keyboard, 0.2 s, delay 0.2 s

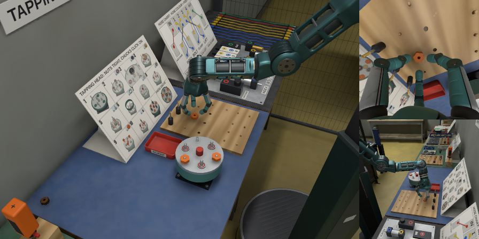R 54 795 922, 1 100 -1, 11 -1 -99, 41, tips 0 -29 152, 25 14 152, -25 14 152. Base. Camera 846, 0 68 73, 100 1 0

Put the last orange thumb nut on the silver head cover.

> f1
